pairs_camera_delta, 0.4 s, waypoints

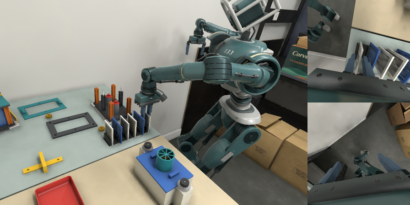R 299 -363 1507, -11 86 49, 95 -5 30, 110. L -38 63 969, -11 87 49, -79 22 -57, 22. Base. Camera 613, 11 -86 -49

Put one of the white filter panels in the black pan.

L: grip=-22 | base forward=+0 left=+0 turn_left=+0.0
